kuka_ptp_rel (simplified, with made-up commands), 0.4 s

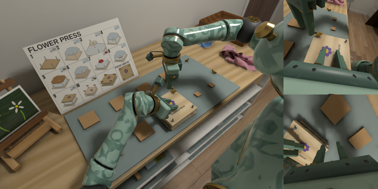R joints 111 29 -93 96 -120 108 -24, 544 -112 75, 0 0 -100, 83 -56 -1, 36. L joints 65 29 -56 116 -120 75 -44, 454 -41 64, -3 -80 -59, -100 5 -1, 30. Torso joints 184. Base. Camera 173 319 595, 55 -41 -73, -63 -78 -3

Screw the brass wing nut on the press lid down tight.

R: PTP_REL {A1 0.31, A2 6.00, A3 -0.12, A4 6.67, A5 -0.12, A6 0.02, A7 0.66}
R: GRIP(36.3)
L: PTP_REL {A1 -0.03, A2 0.06, A3 0.03, A4 0.04, A5 0.04, A6 -0.02, A7 -0.03}
